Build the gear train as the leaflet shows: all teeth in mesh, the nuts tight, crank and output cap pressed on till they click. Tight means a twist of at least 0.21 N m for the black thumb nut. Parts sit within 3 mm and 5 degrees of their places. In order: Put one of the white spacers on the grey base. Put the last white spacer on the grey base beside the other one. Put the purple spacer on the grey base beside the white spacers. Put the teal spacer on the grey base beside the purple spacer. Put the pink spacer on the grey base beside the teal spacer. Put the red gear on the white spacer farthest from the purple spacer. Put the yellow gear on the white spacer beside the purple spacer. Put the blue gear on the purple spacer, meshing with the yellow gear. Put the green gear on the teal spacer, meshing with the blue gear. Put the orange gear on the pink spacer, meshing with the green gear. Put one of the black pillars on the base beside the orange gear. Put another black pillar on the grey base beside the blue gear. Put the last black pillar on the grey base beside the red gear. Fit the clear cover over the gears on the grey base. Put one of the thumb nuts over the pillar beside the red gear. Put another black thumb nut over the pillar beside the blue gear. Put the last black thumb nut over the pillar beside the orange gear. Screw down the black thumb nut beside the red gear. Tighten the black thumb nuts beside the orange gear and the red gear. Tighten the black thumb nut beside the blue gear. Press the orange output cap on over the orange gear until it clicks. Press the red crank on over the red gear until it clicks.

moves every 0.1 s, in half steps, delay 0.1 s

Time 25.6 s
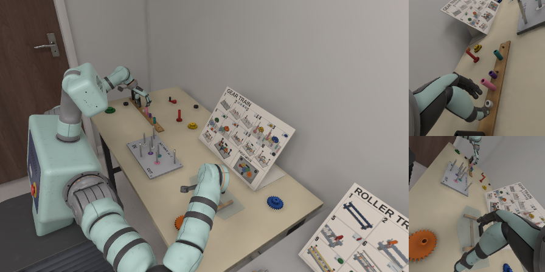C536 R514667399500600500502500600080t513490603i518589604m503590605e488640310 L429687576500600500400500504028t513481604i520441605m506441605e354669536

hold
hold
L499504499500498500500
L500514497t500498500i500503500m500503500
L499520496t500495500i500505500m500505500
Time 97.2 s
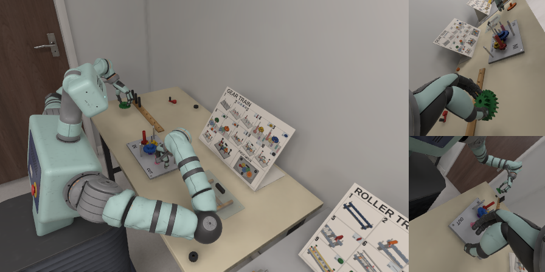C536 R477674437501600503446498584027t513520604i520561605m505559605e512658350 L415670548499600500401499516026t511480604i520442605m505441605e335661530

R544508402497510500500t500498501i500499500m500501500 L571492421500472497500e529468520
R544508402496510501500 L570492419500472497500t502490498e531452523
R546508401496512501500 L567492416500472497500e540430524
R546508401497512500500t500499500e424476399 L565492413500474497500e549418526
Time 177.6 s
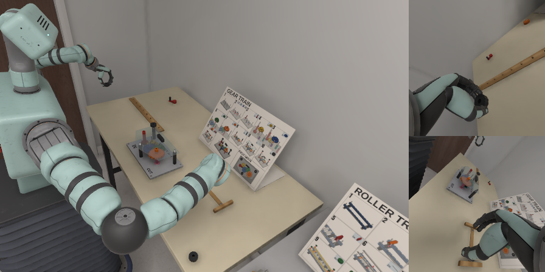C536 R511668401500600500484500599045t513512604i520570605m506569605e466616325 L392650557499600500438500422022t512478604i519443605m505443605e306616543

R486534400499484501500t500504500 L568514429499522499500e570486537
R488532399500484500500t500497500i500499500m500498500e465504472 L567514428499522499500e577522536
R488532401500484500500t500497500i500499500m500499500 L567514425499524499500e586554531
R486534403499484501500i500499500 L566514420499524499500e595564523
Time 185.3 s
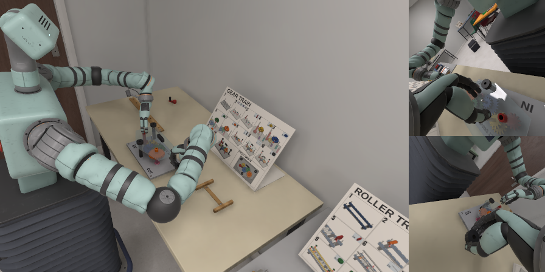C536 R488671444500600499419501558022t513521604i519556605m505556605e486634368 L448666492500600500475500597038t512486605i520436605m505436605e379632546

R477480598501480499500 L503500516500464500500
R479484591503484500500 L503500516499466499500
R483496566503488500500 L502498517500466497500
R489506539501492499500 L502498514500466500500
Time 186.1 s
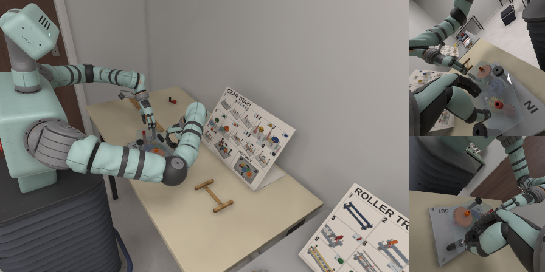C536 R482671469500600500410501544022t513521604i519556605m505556605e487635392 L450667500500600499428501569038t512486605i520436605m505436605e370631550

R499498499m500494498 L503498516500466500500e489504502
L502500517501466499500
L503500516501466499500
L503498516500464500500
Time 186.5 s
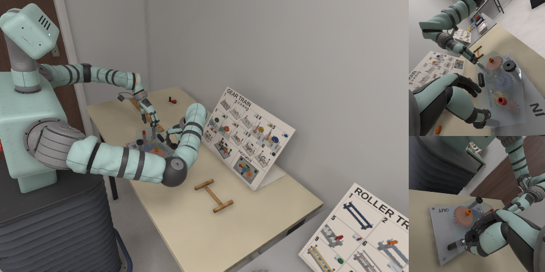C536 R482671469500600500410500544022t512521605i519557605m505556605e487635391 L451668504501600500412501548038t512486605i520436605m505436605e367631551

Rt500515496 L502498514500464500500
L503500516500466500500
L503500516500466500500
L503500516501466501500
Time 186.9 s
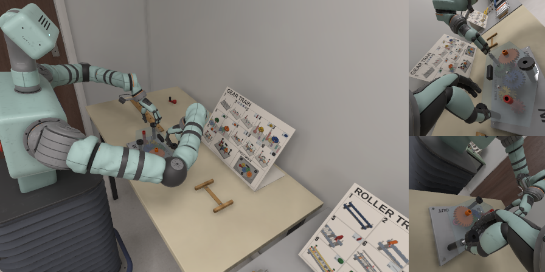C536 R482671469500600500410500544022t512521605i519557605m505556605e487635391 L452668507500600499403501526038t512486605i520436605m505436605e366631551

L503500516501466499500
L502498514501468499500
L502498511500472500500
L502500509500476500500
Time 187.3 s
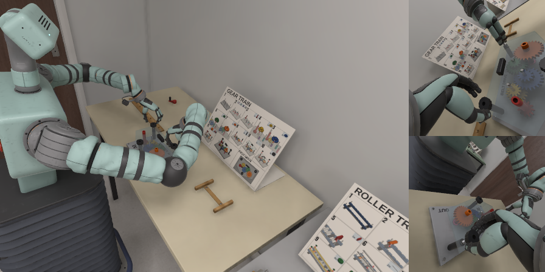C536 R482671469500600500410500544022t512521605i519557605m505556605e487635391 L453669511500600500400500497038t512486605i520436605m505436605e367631551

L501506504
L499514499
L497518497500500500500
L499516499
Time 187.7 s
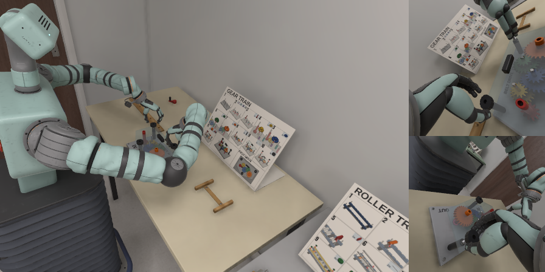C536 R482671469500600500410500544022t512521605i519557605m505556605e487635391 L453672512500600500401500489038t512486605i520436605m505436605e367633550

Rt502515496 L497510500
L497506500
L499502499
hold
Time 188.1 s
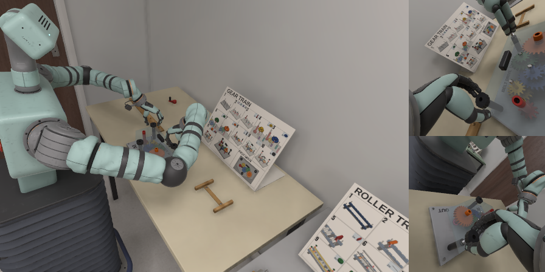C536 R482671469500600500410500544022t512521605i519557605m505556605e487635391 L453674512500600500401500489038t512486605i520436605m505436605e367634550

L499498499
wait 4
R497498497
R499498496 L499496496
hold
hold
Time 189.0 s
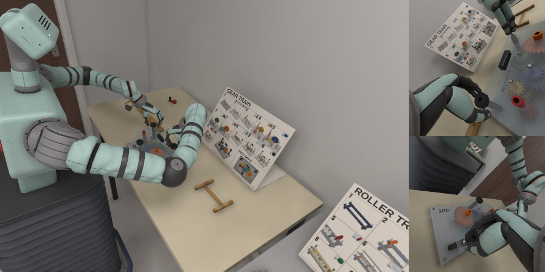C536 R482671468500600500410500544022t512521605i519557605m505556605e487635391 L453674512500600500401500489038t512486605i520436605m505436605e367635550

hold
R500500497 L499498499
R503504497501500501500 L499498499503498500500t500496500i500502500m500502500
R503502497 L499498499503488500500t500494500i500508500m500508500
R500500497 L499496499500480500500i500510500m500511500
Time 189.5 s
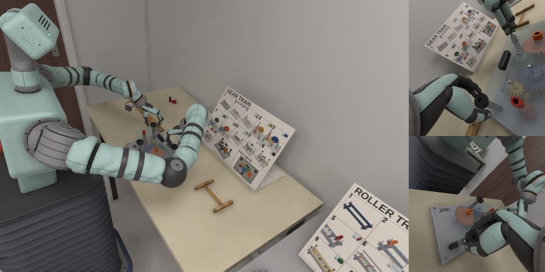C536 R483672468500600500410500544022t512521605i519557605m505556605e486636391 L453675512500600500401500488037t512485605i520436605m505436605e368635549

R499504499 L499496499500484500500t500495500i500504500m500504500
R499506499 L499498499500502500500t500496500i500499500m500505500
R496504498 L497498497500546500500t501495499i500503499m500503499
R496504498 L496498498500588500500t502482495i499510498m500509497
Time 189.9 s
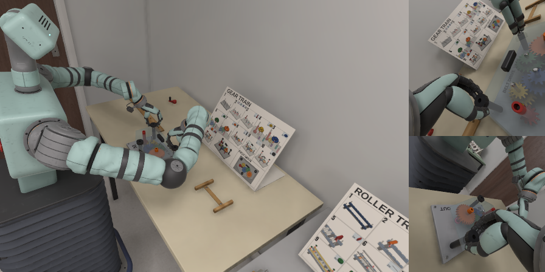C536 R483673468500600500410500544022t512521605i519557605m505556605e486637391 L454675512500600500401500486026t512480605i520441605m505443605e367634550

L496498498500606500500t503471489i498517495m500515494e488484508
R499500499t502516495 L499498499500608500500t503469486i497519494m500517492
Ri499491497 L499496499499608501500i497520494m499518492
R497498497499506499500t502518494i499490497m500493497 L497496497499608501500t503470487i497519494
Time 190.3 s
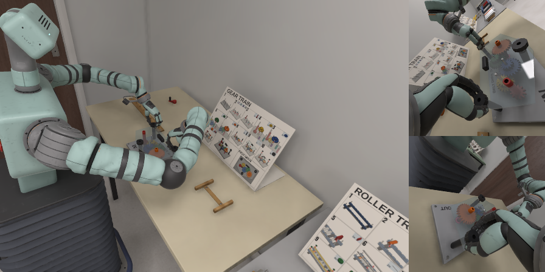C536 R483674468500600500410500544022t512521604i519557605m505556605e486637391 L454675512499600501420499560021t513477604i520442605m506443605e369631550

R497498497499546499500t502522493i499488497m500491497 L497496497500610500500t503472488i498518494m499517493
R497500497500588500500t503526490i498486495m500488495 L497496497500610500500t503474490i498516495m501515494
R497500497500606500500t504529489i498485495m500488495e490520429 L497496497500608500500t502477491i498515495m501513494
R497498497500610500500 L497496497500608500500t501483494i498510497m501510496
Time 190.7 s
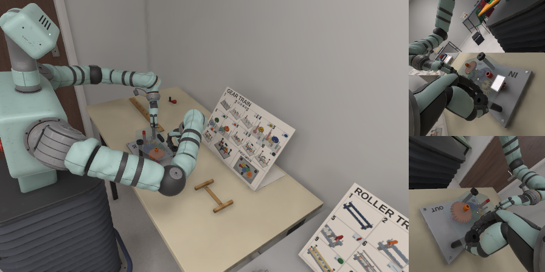C536 R483674468500600499439501579021t511522604i520556605m505556605e485640379 L454675512500600500492500600021t513477604i520443605m504444605e385630544

R497498497501608499500t505528489e491510454 L496496498501608501500t501494498i500503499m500503499
R497500497501608499500t503521493i498489497m500491497 L496496498501600501500t501499500i500499500m499499500
R496498498501608499500t501507498i499496499m500497499 L497496500503562500500t501500500i500498500m499498500
R496498498501602499500t500499500i499500500m499500500 L497496500503512500500t501500500i500497500m499498500
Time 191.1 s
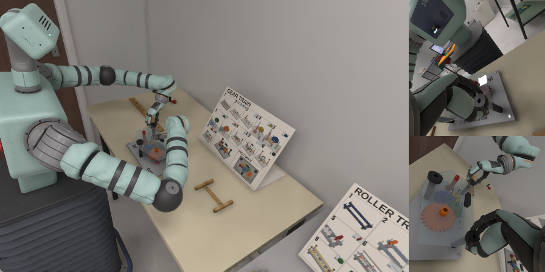C536 R483674468500600499517501599022t511522604i521557605m506557605e484641373 L454675511500600499563501577025t513480604i520442605m504443605e399626535

R497498500501564499500t500498500i500501500m500501500 L494498500503456500500t500501500i500497500m500497500
R497498500501522499500t500498500i500501500m500501500 L496498501501412499500t500502500i500496500m500496500
R497498500t501498500i500502500m500502500 L497496500500394500500t500502499i500498500m500498500
Rt501497500i500503500m500502500 L497496500500390500500
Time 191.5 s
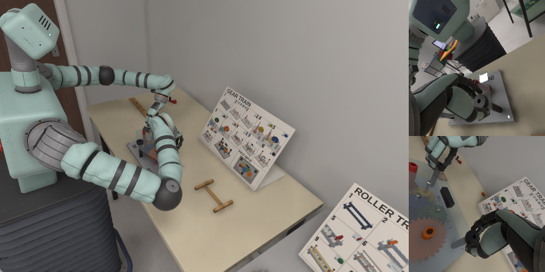C536 R483674468500600500553500585026t510519604i521559605m505559605e484642375 L454675512500600501527499596030t513482604i520439605m504440605e389629542

Rm500502500 L497498500499390499500t500501500m501500500
Ri500501500 L497498500499390499500
Rt501500500 L499496501500390497500e428506527
L499496499500390497500m501499500
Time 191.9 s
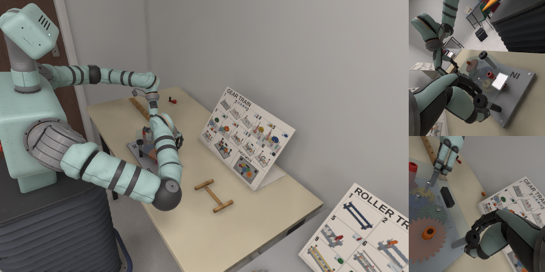C536 R483674468500600500553500585031t511517604i520561605m505561605e484642375 L453675512499600502446498584032t513483604i520438605m504439605e371632549

L497496497499390496500
L497496497499392496500t500498500i500503500m501503500
L499496496499392499500t500495500i500505500m500505500e505516493
L500496497499398496500i500505500m500505500
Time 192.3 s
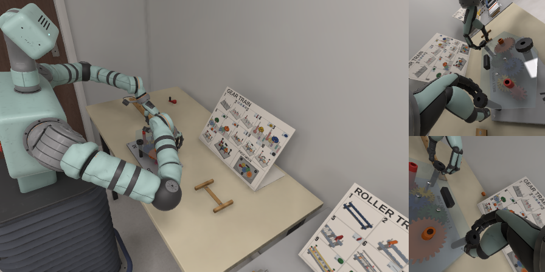C536 R483674468500600500553500585031t512517604i520561605m505561605e484642375 L453675512498600501402498517031t513482604i520439605m505440605e367631551

L500494500500434494500t500496500i499500500m500499500
L499494499t500501500i499501499m500501499
Lt502487497i499507498m500507497
Lt503475491i498514496m499514495
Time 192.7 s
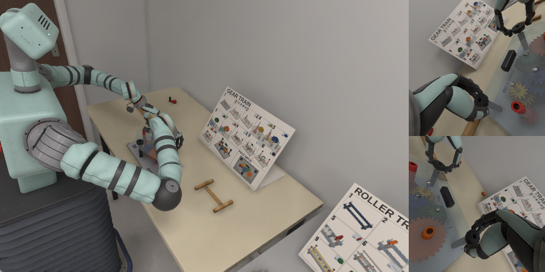C536 R483674468500600500553500585031t512517604i520561605m505561605e484642375 L454675512500600500402500478027t512480604i520441605m505441605e369633549

L499496499500508500500t504467486i498518495m499517494
L497498497501546501500
R499496499500494500500 L497498497501588501500t503468486i498518494m500515494
R497498500499456501500e501496486 L497498500499604501500
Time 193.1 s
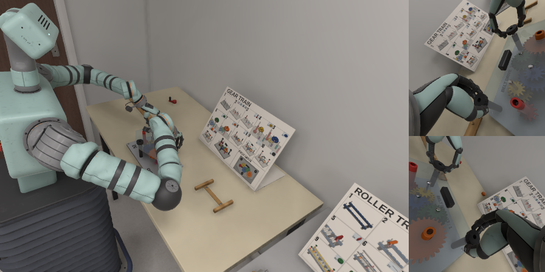C536 R483674468500600500552500585031t512517604i520561605m505561605e484642375 L453675512499600501400499503021t513477604i520443605m504444605e366631551

R496498498499416501500 L497496500497608500500t503471488i497516495m501514494
R500496497500400500500 L499496499499608499500t503474489
R501496499501396501500e506490513 L499498499500608500500t503475491i498515496m500513495
R500496500501396501500 L497498497500610500500t503476491i498513496m500512495
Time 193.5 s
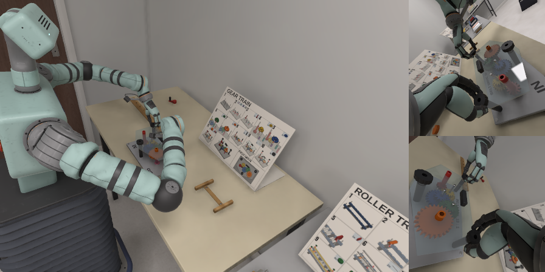C536 R483675468501600498493502600031t512517604i520561605m505561605e485639374 L454675512500600501435499576022t512477604i520443605m505443605e372630550

R497494500501396501500 L496496498500610500500t503478492m500511496
R497494500501394501500 L496496498500608500500t503479493i498511497
R497496500500394503500 L497498497501608501500t503484495i499509497m500508497
R496496501499396501500 L496498498501608501500t501494499i500503499m500503499
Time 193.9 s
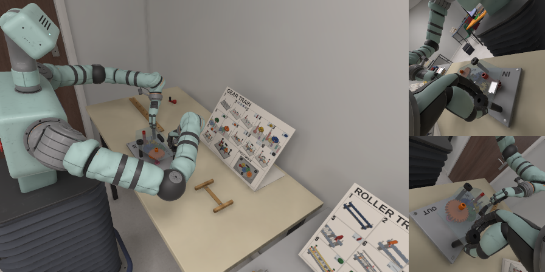C536 R483675468500600500430501571031t512517604i520561605m505561605e486637383 L454675512501600500503500600022t511478604i520443605m505443605e385629544

R494494500500396500500t501502500i500497500m500497500 L496496498501600501500t500500499i500499500m500499500
R496494498500394500500t501504501i500495500m500495500 L497496500503562500500t500501500i500498500m500498500
R497494500499402499500i500495500m500495500 L497496500503512500500t500501500i500498500m500498500
R497494503499440499500t500504500i500495500m500497500 L494498500503456500500t500501500i500498500m500498500
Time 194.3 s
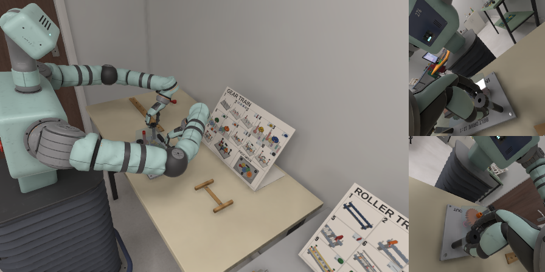C536 R483675468499600501401499490026t513519605i520558605m505558606e485630406 L454675511500600500565500576027t511481604i520442605m505441605e399625535

R499496501499488499500t500506498i499497499m500497498 L494498500503412500500t500502500i500497500m500497500
R499496499499542499500t500518494i498491497m500491496 L497496500500394500500i500498500
R497498497499586499500t501522492i498489496m500489495 L499496499499390499500m500499500
R497496497500606500500t501522493i498489497e505540418 L499498499499390499500
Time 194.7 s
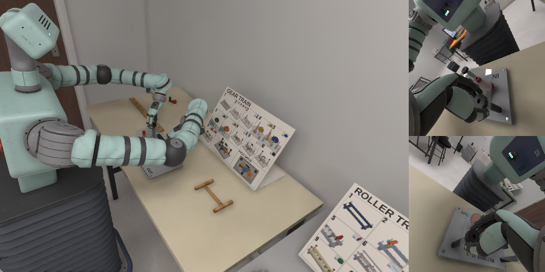C536 R483675468500600500401500488023t513521604i520557605m505557605e485630405 L453675512500600501517499599031t511482604i520439605m505439605e389628542

R497496497501608499500t503524492i498488497m499489496 L497498500499390499500t501500500
R499496499501608499500t504527490i498487496m499487495 L497496500500390497500
R499496499503610500500t505529488i498486495m499486494 L497496500500390497500
R499496499503610500500t504529488m500487495 L499496499497392497500e462492515
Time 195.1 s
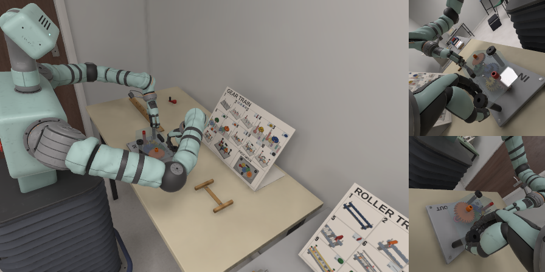C536 R483675468501600498431502572021t512522604i521556605m505556605e486638381 L453675512499600502430498571031t512483604i520439605m505439605e369628551

R499496499503608500500t504527489i497487495m500488495 L497498497499392499500t501498500i500502500m500503500
R497496500501608499500t503524491i497488496m500489496e494506466 L497498497500390497500t501496500i500505500m500505500
R497496500500608500500t502518494i498491497m500492497 L499494499500398494500
R497498500501608499500t501506498i500497499m500497499 L500494500500436494500t500496500i499499500m500499500
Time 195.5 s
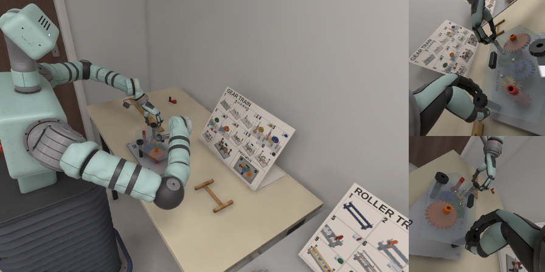C536 R483675468500600499507501600021t512522604i521556605m505556605e485639373 L453675512499600500400499497027t513480604i521441605m505441606e369629551

R497496500501602499500t500499500i501500500m499500500 L499494499500484497500t500497501
R497494500501564499500t500499500i500501500m500501500 L496496498500542500500t501489498i499507499m500506498
R497496500500514497500t500499500i500502500m500501500 L496500498500588503500t502477492i499514496m499513495
R497498500499456499500t501499500i500502500m500502500 L499498499500606500500t503470486i498519494m499518493
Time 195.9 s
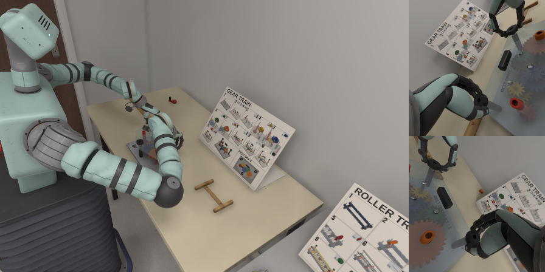C536 R483674468500600500561500579025t511520604i522557605m505558605e485640377 L453675512499600501400499503024t513477605i520441606m505441605e367628552

R499498499499412501500t501497500i500503500m500503500e502488469 L500496500499608499500t503470486i497519494e507496499
R499498496501394501500m500503499 L500496500499608499500t503470486m500518493
R500498497501390501500t500498500m500501500 L499496499499610499500
R501496499501392501500i499501500 L499496499497610500500t502471487m500517494
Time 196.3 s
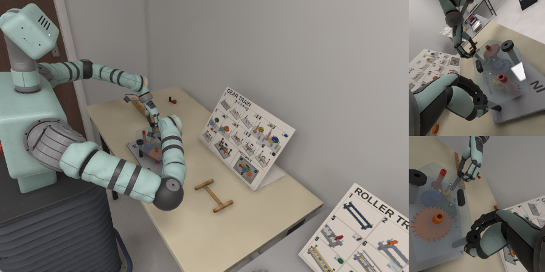C536 R483675468500600499500501600031t512517604i522560605m505561605e486637373 L453675512500600501434499576021t513476604i520442605m505443605e372628550

R500494500501392501500e505500551 L499496499499608501500t502473488i498517495m500516494
R497494500501390501500t500501500 L497496497500608500500t502475490i498515496m500514495
R496496501501390501500 L497496497500610500500t501481494i499511497m500510496
R496496501500390500500 L497496497503608500500t501493498i500503499m500503499
